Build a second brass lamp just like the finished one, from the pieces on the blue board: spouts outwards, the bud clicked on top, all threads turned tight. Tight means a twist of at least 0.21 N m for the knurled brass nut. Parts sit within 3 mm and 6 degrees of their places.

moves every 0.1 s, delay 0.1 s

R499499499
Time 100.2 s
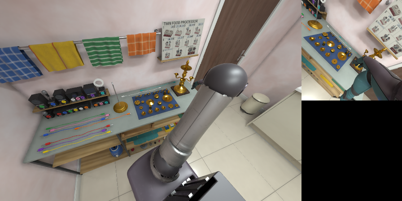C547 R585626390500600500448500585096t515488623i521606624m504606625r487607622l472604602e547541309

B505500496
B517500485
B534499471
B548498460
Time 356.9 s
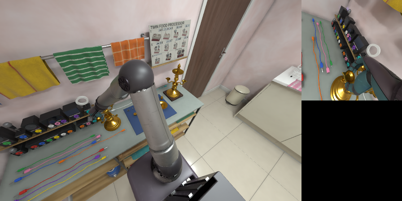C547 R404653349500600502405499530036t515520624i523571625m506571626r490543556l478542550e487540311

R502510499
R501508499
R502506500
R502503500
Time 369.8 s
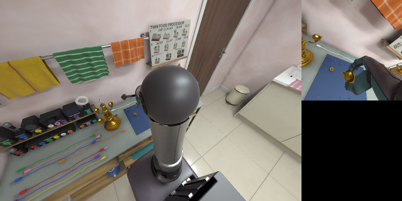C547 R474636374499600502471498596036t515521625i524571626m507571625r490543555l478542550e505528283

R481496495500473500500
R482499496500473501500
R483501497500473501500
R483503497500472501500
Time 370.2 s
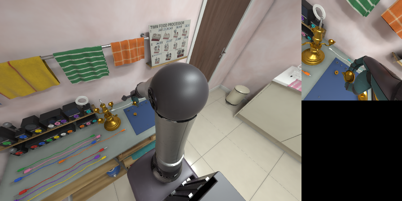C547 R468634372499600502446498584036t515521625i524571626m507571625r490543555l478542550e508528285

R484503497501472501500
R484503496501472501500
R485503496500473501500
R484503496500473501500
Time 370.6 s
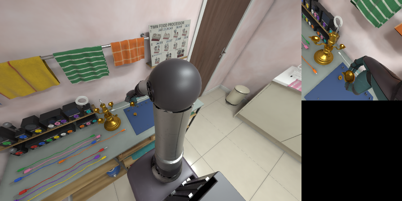C547 R463636371498600501424498565036t515521625i524571626m507571625r490543555l478542550e508529290

R484503496500473501500
R485504496500473500500
R485503496500473500500
R485504496500474500500
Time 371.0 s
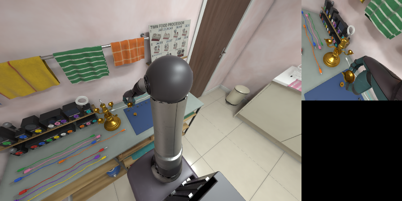C547 R457637370498600501409497540036t515521625i524571626m507571625r490543555l478542550e506530296

R485503496500474500500
R484503496500474501500
R484503496500473501500
R485504496500473501500
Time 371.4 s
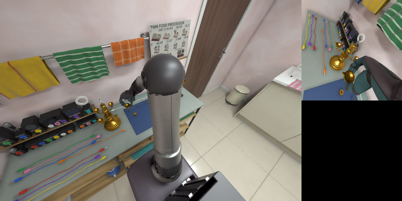C547 R452638369498600500401498514036t515521625i524571626m507571625r490543555l478542550e504533303

R485504496500473500500
R485504496500474500500
R484503496499474500500
R484503496499474500500
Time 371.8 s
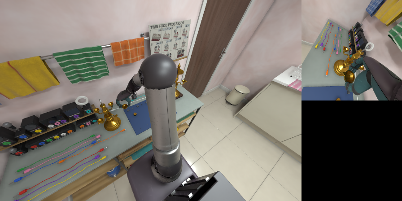C547 R448639368498600500401498485036t515521625i524571626m507571625r490543555l478542550e501536310

R485503496500473500500
R485504496500473500500
R485504496500473500500
R484504496500473500500t500512498
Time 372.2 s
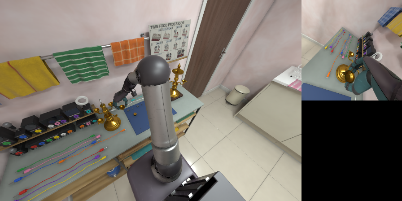C547 R442641367498600499409498458036t515521625i524571626m507571625r490543555l478542550e498540317

R484503496500473501500e482516519
R484503496500474500500
R484503496500474500500
R484504495500474500500
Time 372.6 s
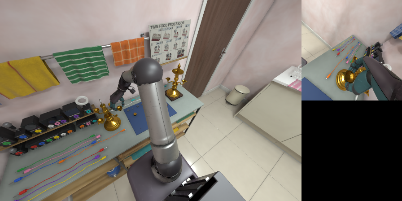C547 R437642366498600498425497434036t515520625i524571626m507571625r490543555l478542550e493544323

R484504496500473500500
R484503496500473500500
R485503496500474500500
R486504496500476500500
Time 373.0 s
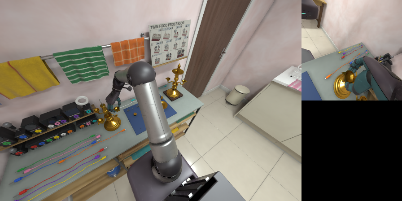C547 R432643364499600498446498416036t515520625i524571626m507571625r490543555l478542550e488550328

R489507496499480500500
R492513497500485500500
R496515498500491500500
hold
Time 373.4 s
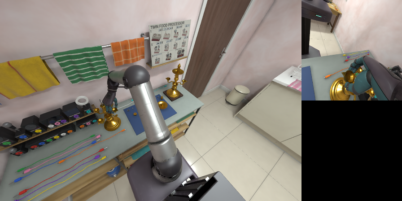C547 R428645363500600497467497406036t515520625i524571626m507571625r490543555l478542550e483555331

hold
hold
hold
R501500500
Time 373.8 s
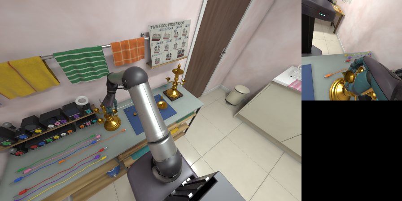C547 R428648363500600497471498404036t515520625i524571626m507571625r490543555l478542550e482556332

hold
R501504501
R501511503500500499500
R501517504
R501518504
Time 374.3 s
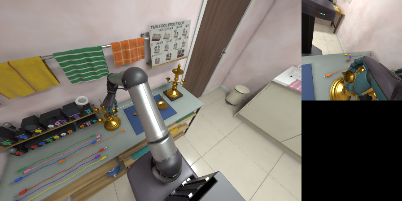C547 R427651364501600497471498404036t515520625i524571626m507571625r490543555l478542550e481558334

R501516502
R501513500
R501510500
hold
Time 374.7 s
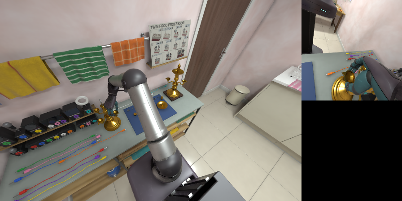C547 R427656365501600497471498404036t515520625i524571626m507571625r490543555l478542550e480561335

hold
hold
R501499499
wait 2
R501502499t502513498i499493498
R501504499
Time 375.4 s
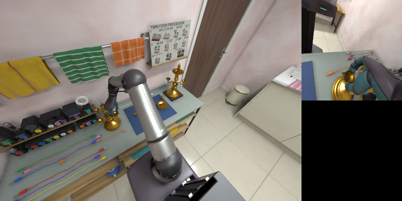C547 R427657365501600497471498404036t515520625i524571626m507571625r490543555l478542550e480561335

R502505499
hold
hold
R501500500
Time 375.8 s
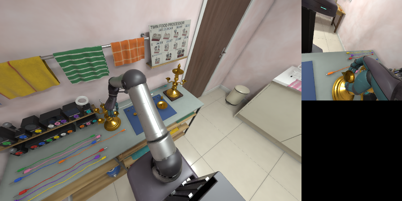C547 R427658365501600497471498404036t516520625i524571625m507571625r490543555l478542550e480561336

hold
hold
Rt500510498i499495499m500496499
Rt500503500i500498500m500499500
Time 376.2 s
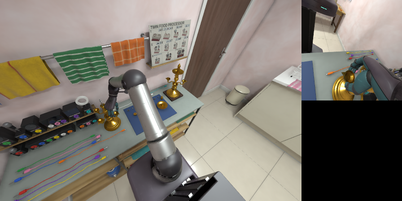C547 R427658365501600497471498404036t516520625i524571625m507571625r490543555l478542550e479561336

Rt500499500i500501500m500501500
Rt500497500i500503500m500503500
Rt500495500i500505500m500505500
Rt500492500i500510500m500510500r500499504l500499504
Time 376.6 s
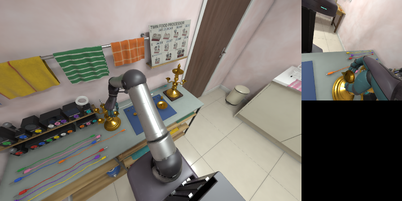C547 R427658365501600497471498404039t516518625i524573625m507572625r490543555l478542550e479562336

Rt500494500i500507500m500508500l500499503
Rt500497500r500498507l501498506
Rr500499503l501499502
Rr500500502l501498503
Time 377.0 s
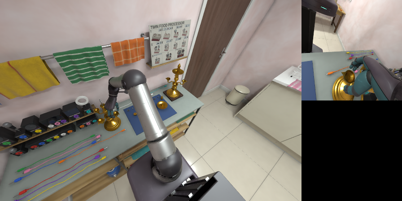C547 R427658365501600497471498404055t515511625i524581625m507581625r490541560l478540554e479562336

Rr500500502l501499503
Rl500500504
Rr500500502l500500502
Rr500500502l500500501
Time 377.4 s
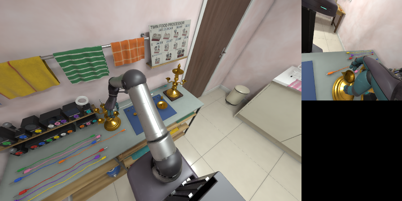C547 R427658365501600497471498404055t515511625i524581625m507582625r490541563l479539558e479562336

hold
hold
R501489499r500500501
R502479500
R507466503500503500500e507485490
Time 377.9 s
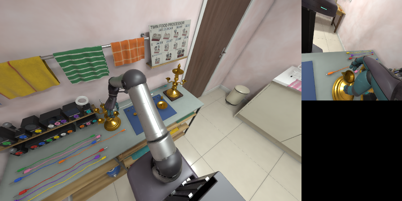C547 R427656365501600497471498404055t515511625i524581625m507582625r490541566l479539559e480561335

R515463507500506500500e512482489
R530477516501512500500e519484494
R545497524501517500500e525490502
R556514530500522500500e528495508
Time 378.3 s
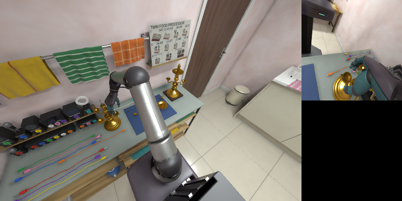C547 R432648368501600498464498407055t515511625i524581625m507582625r490541566l479539559e483556333

R561522533500524500500
R563525533500525500500
R563526533501525500500
R563526533501525500500
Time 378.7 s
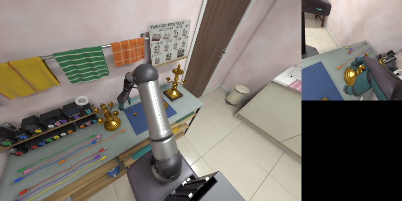C547 R450654378500600498442498419055t515511625i524581625m507582625r490541566l479539559e491555336

R563526534501525500500
R563527533501525500500e528512517
R563527534501525500500e527515517
R563526533501525500500e527516517
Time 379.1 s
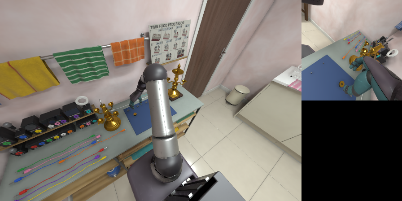C547 R468663388500600498422499437055t515511625i524581625m507582625r490541566l479539559e501558341

R563526534501525500500
R563526533501524500500
R563527533501524500500
R562526533501525500500
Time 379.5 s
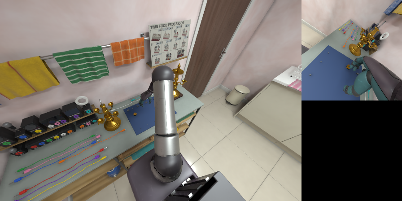C547 R487671399499600499409499459055t515511625i524581625m507582625r490541566l479539559e509563346

R562526533501525499500
R562526533500525499500e530528515
R561526533501525499500e529531516
R559527532501524500500
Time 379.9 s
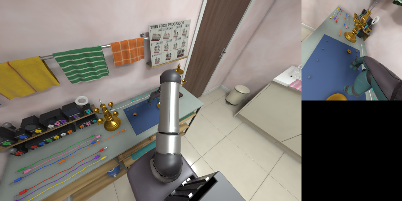C547 R506679410500600499401499485055t515511625i524581625m507582625r490541566l479539559e519570351

R555527530501522500500
R544526523501517500500
R530524516501512499500
R517517508501507499500
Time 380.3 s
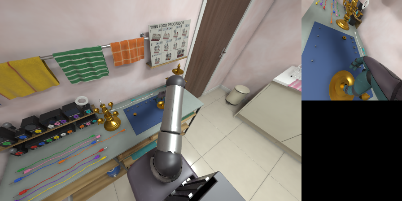C547 R522688419499600500400499507055t515511625i524581625m507582625r490541566l479539559e528580355

hold
hold
hold
R499500499500500500500
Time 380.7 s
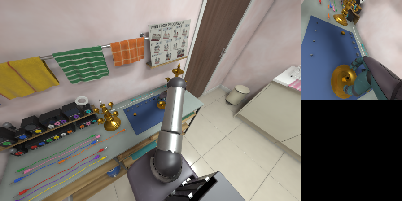C547 R525691421500600500401500511055t515511625i524581625m507582625r490541566l479539559e531584356

hold
hold
R500500499t500505499i500494500m500494500
R500502499t500511499i500489500m500489500
R501503499t500503500i500497500m500496500
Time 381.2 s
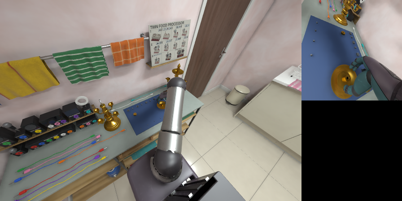C547 R525691421500600500401500511050t515514624i524578625m507579625r490541566l479539559e530585356

R501504499t500514498i499494499m499495498r500500499l500501499
R501505500t500502500i500497500m500497500r500499500l501500500
R501506500t500503500
R500510500t500510498i500495499m500495499
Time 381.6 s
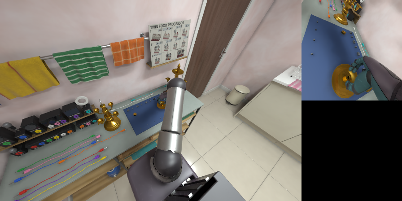C547 R525693421500600500401500511033t515523624i524571625m507571625r490540566l479539559e531586357

R500513499t503530490i499486496m499487495r500500497l500500498
R500512499t500505500i500497500m500497500r500501500l500501500
Rt499490503i501505502m500504503r500500501l500500501
Rt499485504i500507502m500508504r500500502
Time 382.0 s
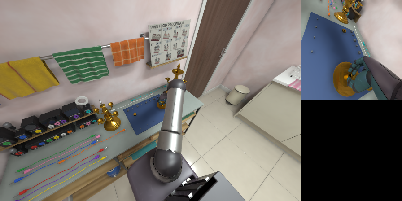C547 R525696422500600500401500511017t516533622i524566624m506565623r490540565l479539559e531588358

Rm500505501
Rt500497500i500501500m500501500
Rt500501500
hold
Rt500501500
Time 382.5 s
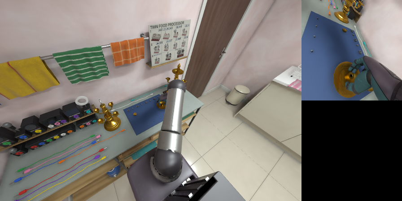C547 R525697421500600500401500511033t515523625i524571626m506570626r490540566l479539560e532589358

R499499498
R498499498
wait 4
Rt500506500i500494500m500494500
hold
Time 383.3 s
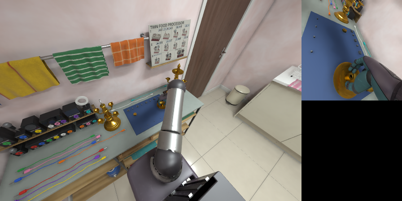C547 R525697421500600500401500511033t515523625i524571626m506570626r490540566l479539560e531589358

Rt500506500i500494500m500494500
Rt500506500i500494500m500494500
Rt500505500i500494500m500494500
Rt500501500i500494500m500494500
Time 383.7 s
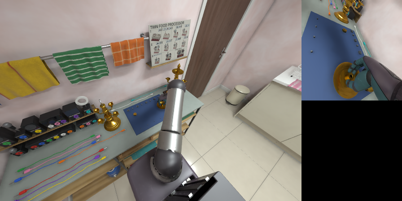C547 R525697421500600500401500511019t515529625i524563626m506563626r490540566l479539560e531589358

Rt500503499i500498500m500498499
Rt501511496i499496498m500495497r500500499l500500499
Rt502520494i498493497m500492496r500500497l500500497
Rt502525491i498490496m499489495l501500497
Rr500500497
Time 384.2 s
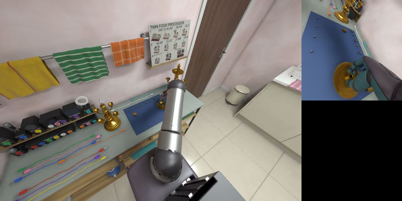C547 R525697421500600500401500511015t515531624i524560625m506561626r490540565l479539559e531589358

Rt502523492r500500497l501501497
Rt502522492i498490496
Rr500500497
Rr500500497l500500498
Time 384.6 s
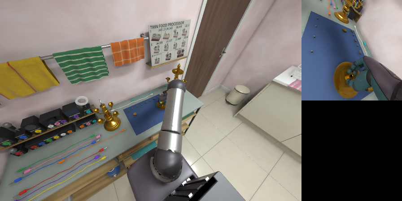C547 R525697421500600500401500511013t515532624i524560625m505561626r490540561l479540555e531589358

hold
Rr500501497l500500498
R500495499
R500489499
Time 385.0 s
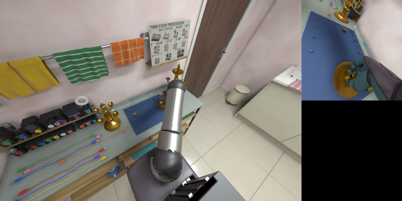C547 R525697421500600500401500511013t515532624i524560625m505561626r490540558l479540553e531589358

R497479498r499501499l500501499
R493466496500501500500
R483456491500504500500e484461487
R468451485500507500500m500488495r500502499l500501499
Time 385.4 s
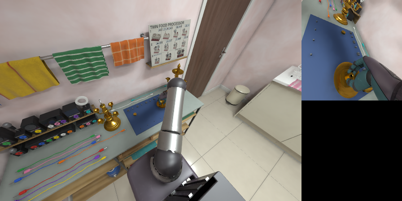C547 R524691421500600500401500512013t515532624i524560625m505561626r490541557l478541552e531585356

R456451480500510500500
R447452476500511500500
R444454474500512500500
R442455473500512500500
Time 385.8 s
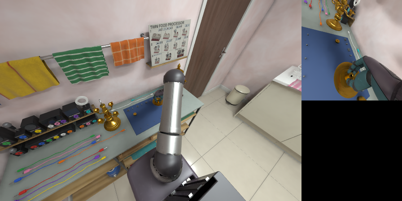C547 R511677415500600500402500521013t515532624i524560625m505561626r490543556l478541551e524569350

R442455473500512500500
R442455473500512500500e468455459
R442455473500513500500e468459457
R442455473500513500500e470462455
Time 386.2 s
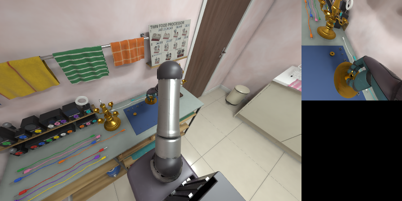C547 R494664407500600500406500534013t515532624i524560625m505561626r490543556l478541551e515554339

R442456473501513500500e473466453
R442456473501512500500e475469453
R442457473501512501500e477473452
R441457473500512501500
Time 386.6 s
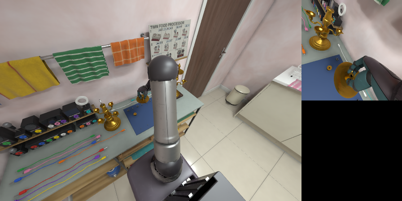C547 R476651400501600501411500546013t515532624i524560625m505561626r490543556l478541551e506543325

R441458472500513500500
R441459472500513500500
R440460472500513500500
R440462472501512500500t501521493i498489497m501488494
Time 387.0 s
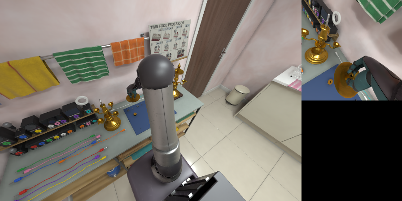C547 R458638391501600501418500558013t515532624i524560625m505561626r490543556l478541551e500536310

R439463472501512500500
R438464471501513500500
R438464471500513501500
R438464471500513501500
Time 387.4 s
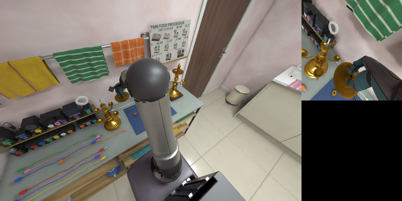C547 R439628383501600501426500568013t515531625i524559626m507561626r490543556l478541551e495533298

R438464471500513501500
R438464471501513500500e472504470
R442467472501512500500e470506472
R449473475501511500500
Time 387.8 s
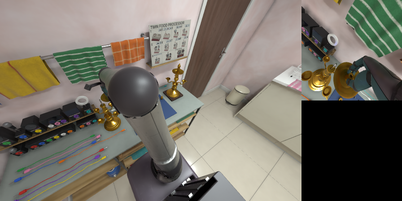C547 R420618374501600501436500577013t515531625i524559626m507561626r490543556l478541551e489533289

R461484480500509501500
R476499487
R488507493
hold
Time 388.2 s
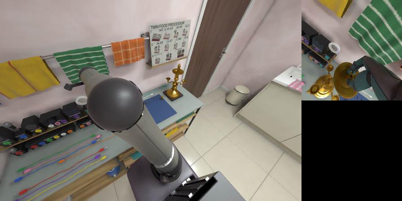C547 R408614368501600501443500582013t515531625i524559626m507561626r490543556l478541551e481535283

hold
R501500499
Rt502523492
hold
hold
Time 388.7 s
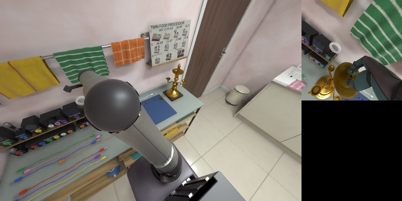C547 R407616368501600501444500583013t515531625i524559626m507561626r490543556l478541551e480535282

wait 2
R503498500
R504498501
hold
R503498500
hold
